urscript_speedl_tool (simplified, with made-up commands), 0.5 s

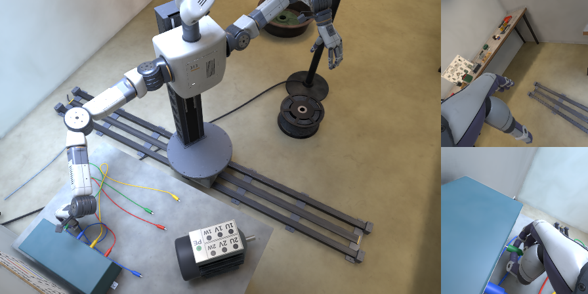R -623 1239 394, -13 96 -26, -89 0 46, 2, tips 18 34 106, 18 58 108, 6 45 63, -10 43 56, -22 42 51. L 417 902 994, 0 100 0, -55 0 83, 96, tips 15 12 123, 21 -106 124, 4 -106 125, -13 -107 122, -28 -104 102. Base. Camera 1289, 0 85 53, 100 1 0

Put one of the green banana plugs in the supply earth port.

right: speedl(in_tool([0.000, 0.000, 0.001, 0.00, 0.00, -0.01]), a=5)
right: rq_move(255)
right: set_thumb([0.001, 0.012, -0.009])
right: set_index([0.004, -0.016, -0.011])
right: set_middle([0.000, 0.000, 0.000])
right: set_ring([0.000, 0.000, 0.000])
right: set_little([0.000, 0.000, 0.000])
left: speedl(in_tool([0.000, 0.000, 0.000, 0.00, 0.00, 0.00]), a=5)
left: rq_move(0)
left: set_thumb([0.000, 0.000, 0.000])
left: set_index([0.000, 0.000, 0.000])
left: set_middle([0.000, 0.000, 0.000])
left: set_ring([0.000, 0.000, 0.000])
left: set_little([0.000, 0.000, 0.000])
set_base([0.000, 0.000, 0.000])
